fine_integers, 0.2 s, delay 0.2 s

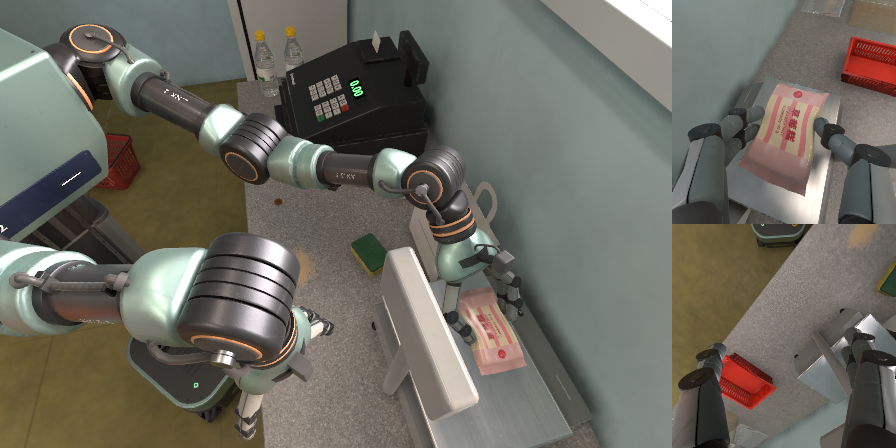R 649 18 1233, -1 0 -100, 0 100 0, 126, tips 0 -75 146, 12 74 147, -12 74 147. L 844 248 1178, 66 -26 -70, -43 -90 -6, 55, tips 0 41 146, 12 -29 147, -12 -33 147. Camera 762 -25 1698, -33 47 -82, 84 55 -2
64853,1813,123324,-2,-31358,57,12610,0,-7488,14559,1151,7362,14675,-1152,7362,14675,84386,24809,117759,27240,-6539,11548,5522,0,4126,14556,1151,-2908,14695,-1152,-3304,14668

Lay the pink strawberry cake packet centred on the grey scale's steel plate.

64748,1861,119177,0,-31401,17,12610,0,-7487,14560,1151,7360,14675,-1151,7360,14675,84354,24770,113637,27237,-6538,11568,5197,0,3880,14533,1151,-2898,14700,-1152,-3023,14618
